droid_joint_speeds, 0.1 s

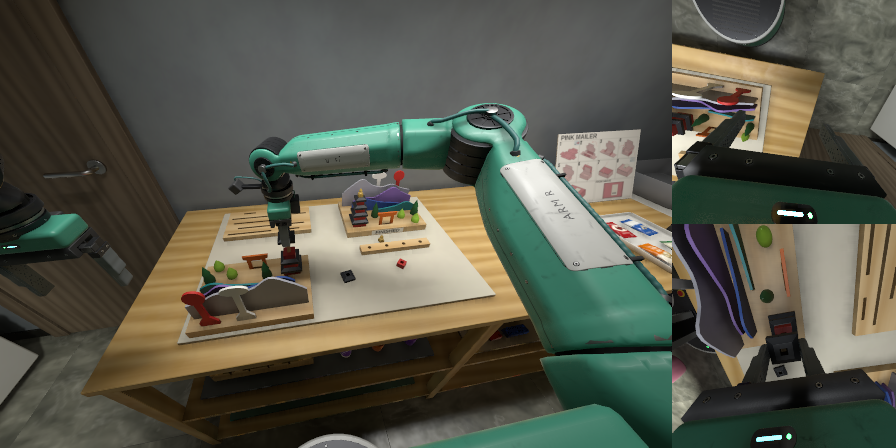R joints 107 9 -105 84 -72 80 -19, 592 47 171, 0 1 -100, 100 1 0, 43. L joints 116 74 -95 124 107 -102 51, 431 364 255, 0 0 -100, 0 100 0, 110. Torso joints 545. Base. Head -9 39. Camera 139 -12 567, 76 -13 -63, -16 -99 0

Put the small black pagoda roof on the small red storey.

[0.00, 0.00, 0.00, 0.00, 0.00, 0.00, 0.00, 0.72, 0.00, 0.00, 0.00, 0.00, 0.00, 0.00, 0.00, 0.00, 0.000, 0.000, 0.000, 0.00, 0.00, 0.00]
